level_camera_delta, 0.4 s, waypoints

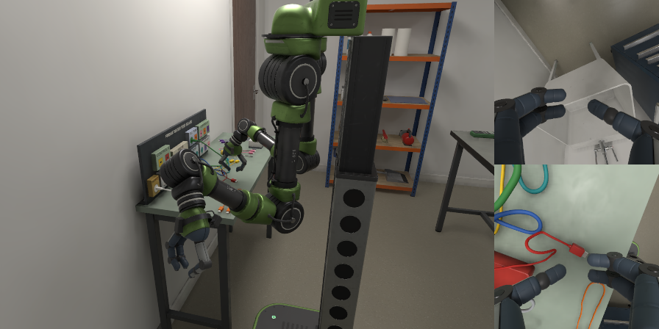R -71 625 1466, 0 100 -4, 100 0 -4, 26, tips 0 -22 129, 12 21 130, -12 21 130. L -139 492 573, -16 96 -25, 69 -7 -72, 27, tips 0 22 129, 12 -21 131, -12 -21 130. Base. Camera 1544, 0 37 93, 100 0 0

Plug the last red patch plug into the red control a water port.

R498508501495431498501t500500501i500500501m500500501 L500500500500500500501t500501501i500499500m500500500 B500500500
